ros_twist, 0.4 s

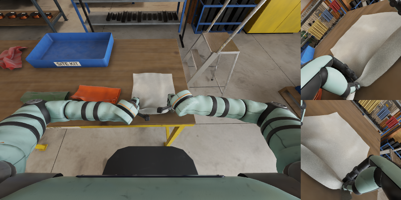R 371 -97 35, -8 4 -100, 100 -3 -8, 0, tips 12 32 105, 18 40 105, 4 40 105. L 370 69 12, 2 -3 -100, -100 3 -2, 2, tips 14 -32 104, 18 -45 105, 3 -47 104. Base. Head 0 55. Camera 97 0 557, 52 0 -86, 0 -100 0

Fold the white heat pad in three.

right_twist: {linear: {x: 0.000, y: 0.000, z: 0.000}, angular: {x: 0.00, y: 0.00, z: 0.00}}
right_gripper: {position: 0.000}
right_thumb: {thumb_x: 0.000, thumb_y: 0.000, thumb_z: 0.000}
right_index: {index_x: 0.000, index_y: 0.000, index_z: 0.000}
right_middle: {middle_x: 0.000, middle_y: 0.000, middle_z: 0.000}
left_twist: {linear: {x: 0.004, y: -0.001, z: 0.000}, angular: {x: 0.00, y: 0.00, z: 0.00}}
left_gripper: {position: 0.000}
left_thumb: {thumb_x: -0.002, thumb_y: 0.014, thumb_z: 0.004}
left_index: {index_x: 0.001, index_y: -0.004, index_z: 0.002}
left_middle: {middle_x: 0.000, middle_y: -0.003, middle_z: 0.003}
cmd_vel: {linear: {x: 0.000, y: 0.000}, angular: {z: 0.000}}
head: {pan: 0.00, tilt: 0.00}
